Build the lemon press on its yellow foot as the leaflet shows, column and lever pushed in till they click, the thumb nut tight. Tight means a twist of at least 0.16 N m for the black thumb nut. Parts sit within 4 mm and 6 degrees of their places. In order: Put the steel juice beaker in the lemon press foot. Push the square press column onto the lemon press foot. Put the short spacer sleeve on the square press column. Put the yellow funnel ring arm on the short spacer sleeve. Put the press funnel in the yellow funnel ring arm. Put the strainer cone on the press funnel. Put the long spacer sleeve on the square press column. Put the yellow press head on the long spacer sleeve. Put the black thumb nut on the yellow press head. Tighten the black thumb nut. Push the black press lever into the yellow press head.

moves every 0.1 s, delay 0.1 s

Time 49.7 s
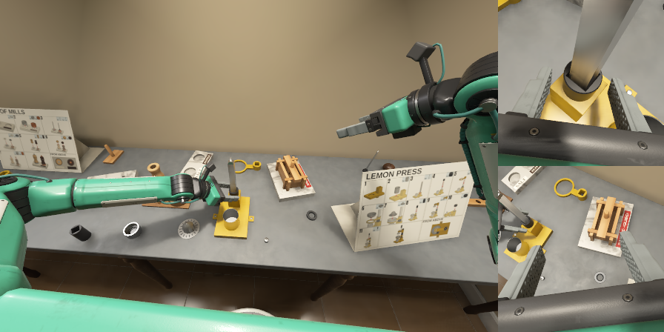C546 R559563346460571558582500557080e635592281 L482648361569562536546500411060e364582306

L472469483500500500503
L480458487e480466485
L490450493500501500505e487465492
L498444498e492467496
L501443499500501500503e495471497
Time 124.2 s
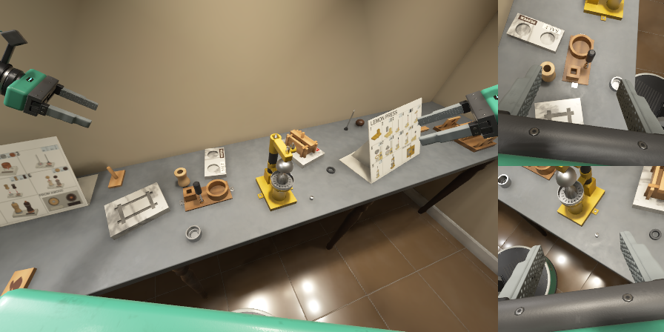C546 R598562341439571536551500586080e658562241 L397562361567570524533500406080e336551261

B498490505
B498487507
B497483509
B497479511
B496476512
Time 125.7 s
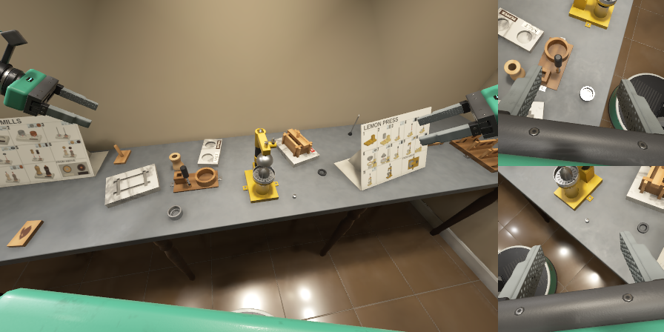C546 R598562341439571536551500586080e656562241 L397562361567570524533500406080e334551263

B491444529
L501499499 B490442530
B491440531
B491437533
B490435534
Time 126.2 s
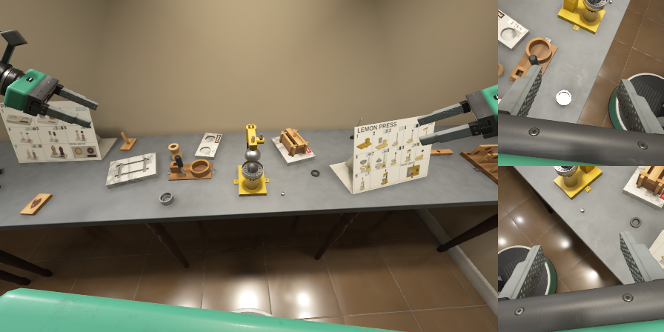C546 R598562341439571536551500586080e655562241 L396562361567570524533500406080e334551264

B490434534
B490432535
B490430536
B489429537
B489428538
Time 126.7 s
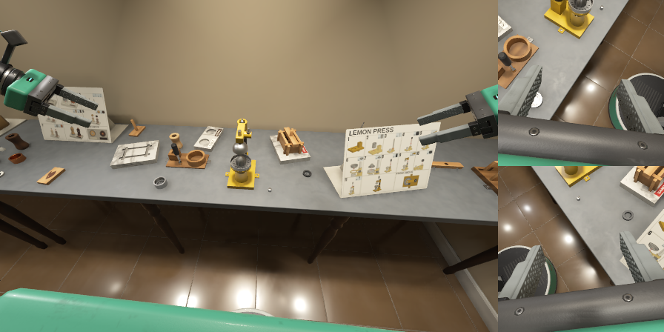C546 R598562341439571536551500586080e655562241 L396562361567570524533500406080e333551264

B489426538
B489425539
B489424539
B489424540
B489423540
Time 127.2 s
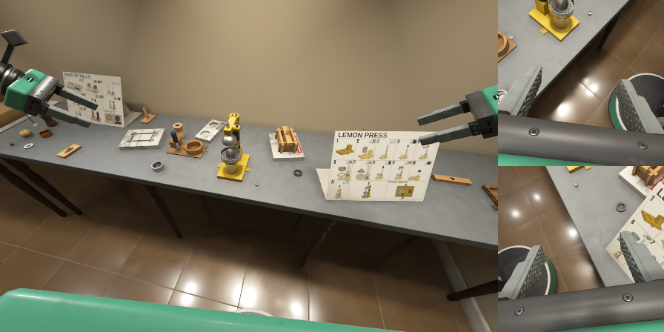C546 R598562341439571536551500586080e654562241 L396562361567570524533500406080e333551265

B489423540
B489423540
B489423540
B489424539
B488423540
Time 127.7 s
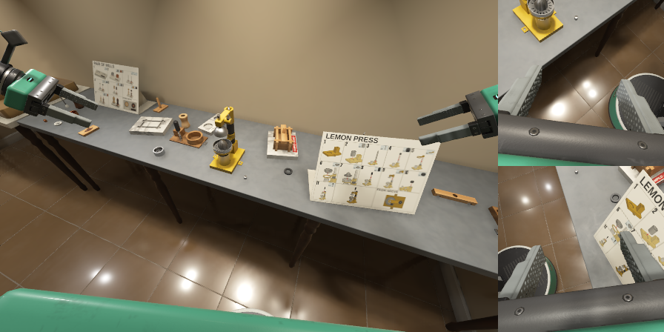C546 R598562341439571536551500586080e654562241 L396562361567570524533500406080e333551265

B489424540
B489424539
B489425539
B489427538
B489428537
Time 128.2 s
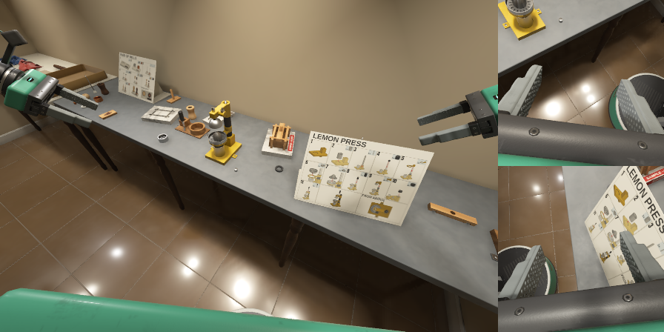C546 R598562341439571536551500586080e654562241 L396562361567570524533500406080e333551265

B489429537
B490430537
B490432535
B490433534
B490435534
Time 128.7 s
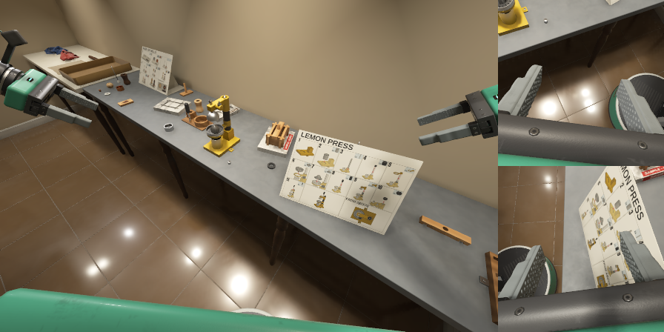C546 R598562341439571536551500586080e655562241 L396562361567570524533500406080e333551264

B491437533
B491439532
B491442530
B491444529
B492447528
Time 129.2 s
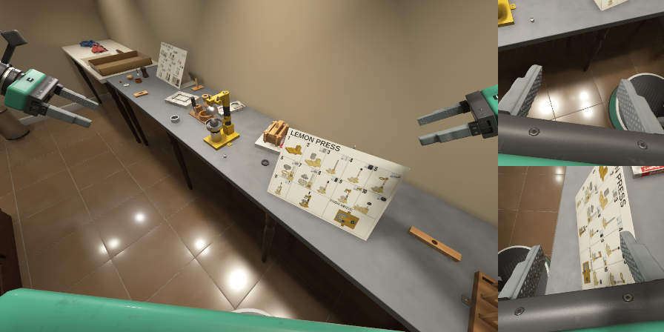C546 R598562341439571536551500586080e655562241 L396562361567570524533500406080e334551264

B492448527
B492452525
B492454524
B493457522
B494460520
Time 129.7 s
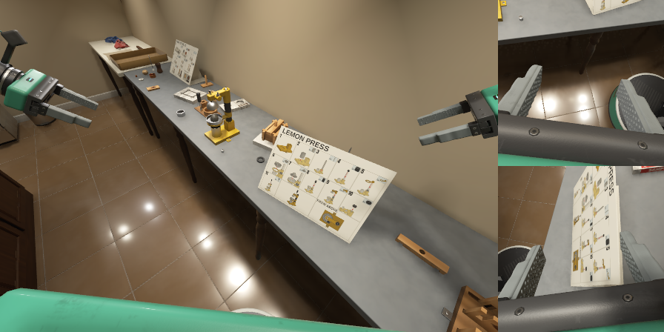C546 R598562341439571536551500586080e655562241 L396562361567570524533500406080e334551263

B494464519
B494467518
B495469516
B496473514
B496476512
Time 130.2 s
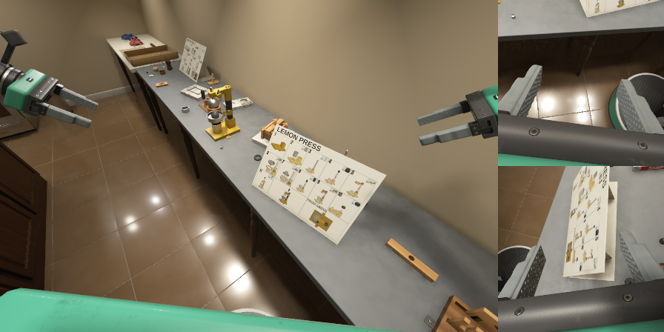C546 R598562341439571536551500586080e656562241 L396562361567570524533500406080e335551262

B496480511
B497483509
B498486507
B498490505
B498493504
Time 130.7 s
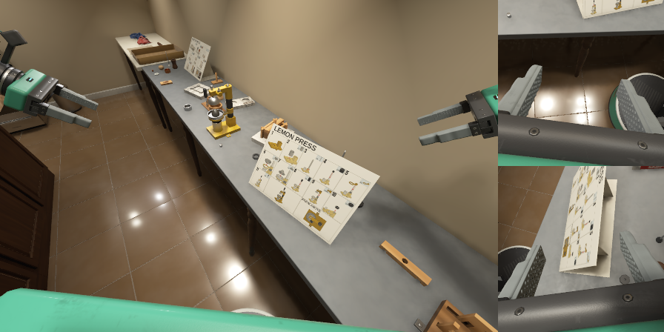C546 R598562341439571536551500586080e657562241 L396562361567570524533500406080e336551262

hold
hold
hold
hold
hold
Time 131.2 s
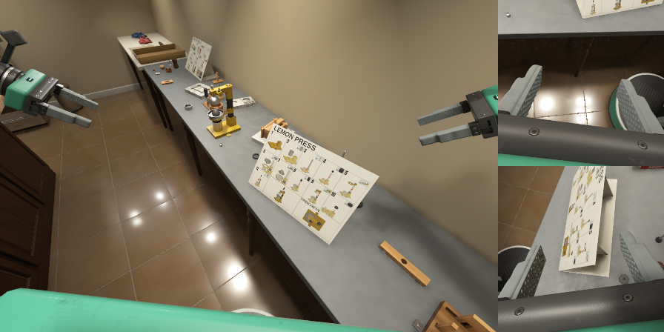C546 R598562341439571536551500586080e658562241 L396562361567570524533500406080e336551261

hold
R506501511498504499497
R512502524495508499500
R516507536492512498495
R518512540491515497492
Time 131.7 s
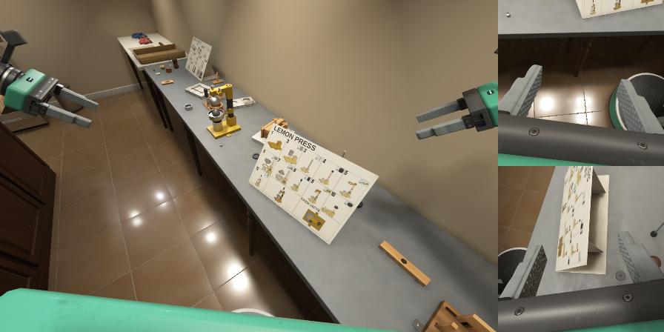C546 R601563348442573537558504582072e657564247 L396562361567570524533500406080e336551261

R519517538490516497500
R518521532491517497497
R516527526491517497500
R514533521491517497500
R512538517490517496500
